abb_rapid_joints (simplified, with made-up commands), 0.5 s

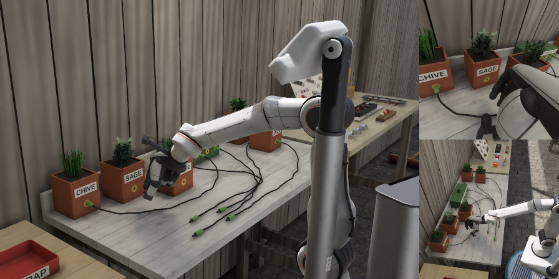R joints -22 -2 117 -37 28 74, 622 223 931, 20 41 -89, 90 -44 0, 22, tips 24 36 155, 24 98 157, 9 62 105, -14 57 93, -30 56 85. Torso joints 350. Base. Camera -609 769 1573, 80 -51 -33, -54 -84 0
MoveAbsJ [-22.4,-2.0,117.4,-36.9,27.9,73.5], v10, fine, tool0;
g_MoveTo 22.4;
Set_thumb [23.9,35.9,154.7];
Set_index [24.1,97.6,156.8];
Set_middle [9.0,61.6,105.4];
Set_ring [-13.7,57.5,93.1];
Set_little [-30.0,55.6,84.7];
Set_torso [350.4];
Set_base [0.0,0.0,0.0];

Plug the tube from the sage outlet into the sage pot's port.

MoveAbsJ [-11.9,-5.7,121.9,7.3,23.3,17.5], v400, fine, tool0;
Set_thumb [24.1,36.1,154.7];
Set_index [24.1,97.7,156.9];
Set_middle [9.0,61.7,105.5];
Set_ring [-13.7,57.5,93.3];
Set_little [-30.4,55.6,84.6];
Set_base [0.2,0.1,0.0];
